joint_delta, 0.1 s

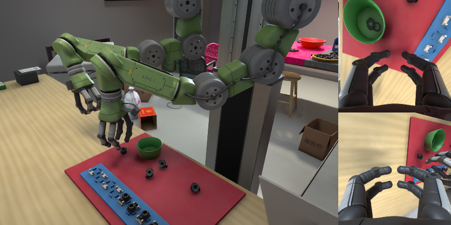R joints 27 -14 85 35 136 158 2, 462 -287 109, -2 44 -90, -2 90 44, 10, tips 18 -13 131, 18 13 131, -18 13 131, -18 -13 131. L joints -37 19 32 63 65 -153 -58, 478 -103 79, -1 1 -100, 94 35 -1, 30, tips 18 23 147, 18 -23 146, -18 -23 146, -18 23 146. Torso joints 691. Base. Camera 808 474 508, -62 -64 -45, -72 70 0

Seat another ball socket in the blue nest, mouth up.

R499500499501500499502499t500501500i500500500m500500500r500500500 L462514438543477526316501t500500500i500500500m500501500r500499500 B500500500
